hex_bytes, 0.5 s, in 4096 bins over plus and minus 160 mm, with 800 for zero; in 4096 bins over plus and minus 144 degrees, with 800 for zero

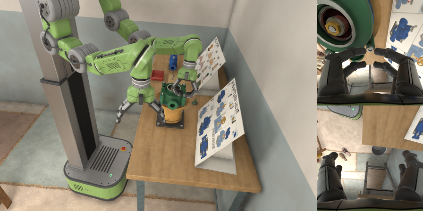R -40 529 587, 0 100 -1, 100 0 5, 126, tips 18 -82 142, 18 82 142, -18 82 142, -18 -82 142. L 156 615 858, -6 98 -21, 96 0 -27, 15, tips 18 15 130, 18 -16 131, -18 -16 131, -18 16 131. Base. Camera 836, 3 62 78, 100 -5 0

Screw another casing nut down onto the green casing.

80080080080080080000080080080080080080080080080080080080087E8D27DF7427FB49DE0B800800800800800800800800800800800800800800800
